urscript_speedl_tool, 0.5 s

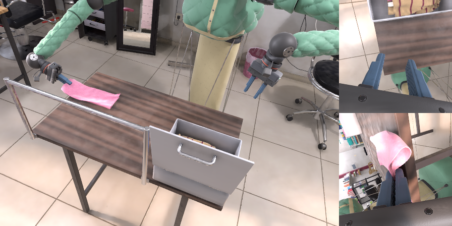R -463 857 1068, 86 40 -32, -38 91 14, 3. L 384 582 758, -20 98 -3, -74 -13 66, 36. Camera 1653, 7 69 72, 100 -10 0

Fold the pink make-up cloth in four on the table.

speedl(in_tool([-0.001, -0.053, -0.076, -0.48, 0.00, 0.00]), a=5) # right
rq_move(244) # right
speedl(in_tool([0.000, 0.000, 0.000, 0.00, 0.00, 0.00]), a=5) # left
rq_move(172) # left
